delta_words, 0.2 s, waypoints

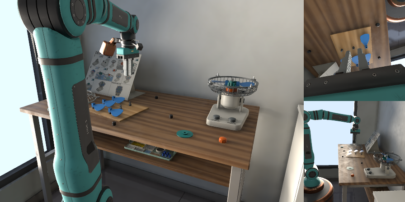R -115 220 1090, -3 100 1, -57 -1 -82, 18. Base. Camera 441, 0 32 95, 100 0 0

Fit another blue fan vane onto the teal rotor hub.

R left 75 down 30 near 2 tipaway 1 cw 1 tipleft 1 B500500500
